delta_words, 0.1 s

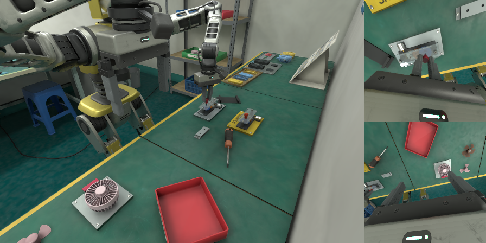R -79 171 343, 0 100 0, -61 0 -79, 110. L 106 407 784, 0 100 0, -91 0 -41, 15. Base. Camera 485, -1 56 83, 100 1 0

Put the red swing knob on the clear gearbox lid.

R right 0 L down 5 close 15
